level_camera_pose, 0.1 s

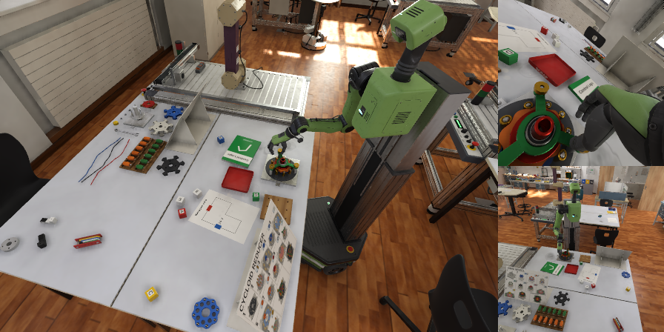R 191 979 1003, 0 100 0, -100 0 7, 37, tips 14 17 125, 24 68 126, 6 69 125, -10 40 66. Base. Camera 1789, 2 74 67, 100 -3 0
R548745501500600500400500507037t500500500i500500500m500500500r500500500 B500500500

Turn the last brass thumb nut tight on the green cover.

R555745502500600500400500505023t505515499i500501500
